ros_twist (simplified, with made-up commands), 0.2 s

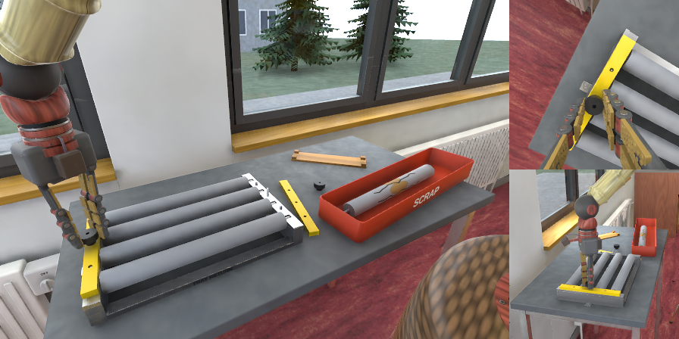R 637 337 939, 1 1 -100, 29 -96 0, 27. Camera 141 354 1254, 68 -57 -46, -66 -75 -3

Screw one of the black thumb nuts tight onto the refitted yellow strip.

twist: {linear: {x: -0.003, y: -0.001, z: -0.009}, angular: {x: 0.00, y: 0.00, z: 0.00}}
gripper: {position: 0.019}
